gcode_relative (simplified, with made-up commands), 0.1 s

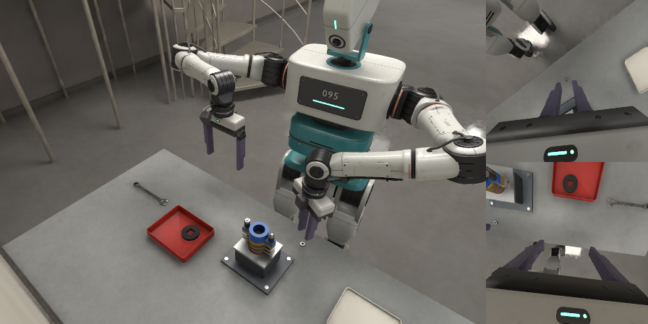R 361 -241 1037, 0 0 -100, -12 -99 0, 116. L 402 74 918, 0 0 -100, 56 83 0, 28. Base. Camera 1011 228 1671, -66 -41 -63, -53 85 1

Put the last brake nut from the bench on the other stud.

T2 G91 G1 X-0.3 Y0.0 Z-5.8 A0.0 B0.1 C0.8 S28.0
